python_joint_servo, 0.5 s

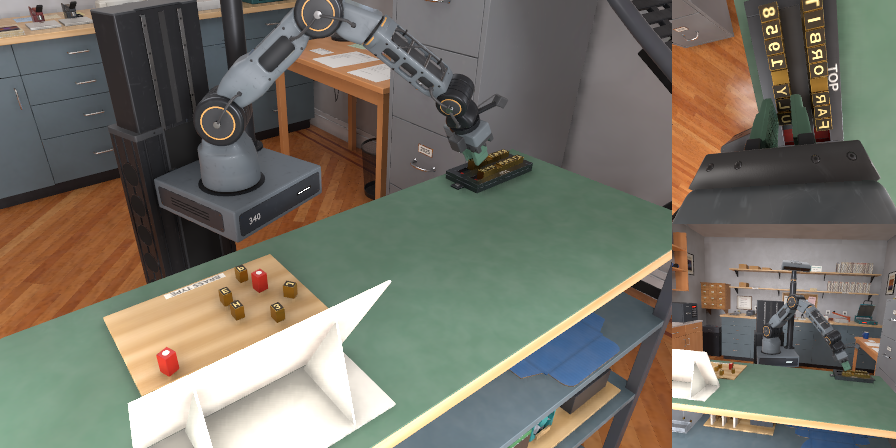R joints -35 39 89 35 33 116, 507 384 914, 15 48 -87, 96 -29 0, 19. Torso joints 469. Base. Camera 975 -764 1442, -53 67 -51, 79 61 -2
arm.servo_j([-0.611, 0.678, 1.553, 0.606, 0.569, 2.019])
arm.gripper.move(0.019)
torso.move(0.469)
base.move(0.000, 0.000, 0.000)

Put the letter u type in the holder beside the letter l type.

arm.servo_j([-0.612, 0.687, 1.555, 0.613, 0.559, 2.012])
arm.gripper.move(0.034)
